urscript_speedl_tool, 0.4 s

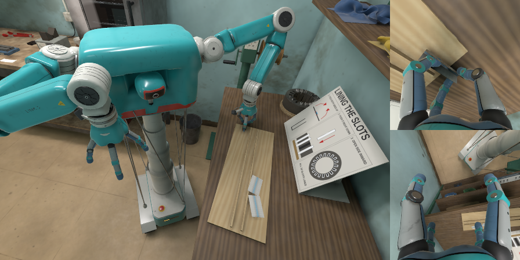R -197 421 321, 0 100 0, 95 0 31, 126, tips 0 -73 123, 72 0 123, 0 72 123, -72 0 123. L 294 677 749, 10 99 7, -94 7 33, 15, tips 0 14 124, 41 0 122, 0 -14 123, -101 0 103. Base. Camera 1605, 2 71 71, 100 -3 0

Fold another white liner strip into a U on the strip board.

speedl(in_tool([0.000, 0.000, 0.000, 0.00, 0.00, 0.00]), a=5) # right
rq_move(0) # right
set_thumb([0.000, 0.000, 0.000]) # right
set_index([0.000, 0.000, 0.000]) # right
set_middle([0.000, 0.000, 0.000]) # right
set_ring([0.000, 0.000, 0.000]) # right
speedl(in_tool([0.040, 0.001, -0.005, -0.01, 0.17, -0.01]), a=5) # left
rq_move(227) # left
set_thumb([0.000, 0.000, 0.000]) # left
set_index([0.000, 0.000, 0.000]) # left
set_middle([0.000, 0.000, 0.000]) # left
set_ring([0.000, 0.000, 0.000]) # left
set_base([0.000, 0.000, 0.000])
